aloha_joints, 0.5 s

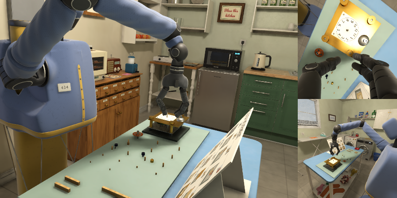R joints 126 8 -108 101 -71 33 147, 669 130 142, -1 -1 -100, 82 58 -1, 32, tips 0 -30 176, 15 24 178, -15 24 178. Torso joints 454. Base. Camera 1141 -782 472, -53 81 -26, 82 57 8
[2.205, 0.138, -1.879, 1.760, -1.247, 0.582, 2.571, 0.21, 0.000, -0.030, 0.176, 0.015, 0.024, 0.178, -0.015, 0.024, 0.178, 0.454, 0.000, 0.000, 0.000]

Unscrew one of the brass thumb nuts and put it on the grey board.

[2.183, 0.118, -1.869, 1.749, -1.250, 0.563, 2.639, 0.20, 0.000, -0.027, 0.176, 0.015, 0.026, 0.178, -0.015, 0.026, 0.178, 0.454, 0.000, 0.000, 0.000]
